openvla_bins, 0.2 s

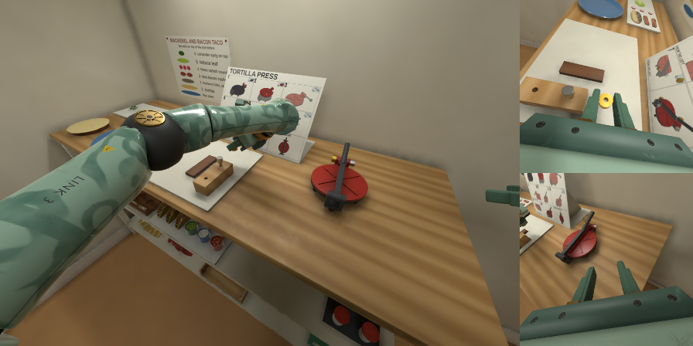R 416 35 300, -17 -3 99, 98 -14 16, 38. L -86 -93 595, -67 23 71, 50 -56 66, 24. Base. Head 11 40. Camera 404, 0 -77 -64

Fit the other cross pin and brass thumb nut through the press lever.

96 115 144 128 122 123 89 110 112 109 130 141 117 1 128 128 128 128 128
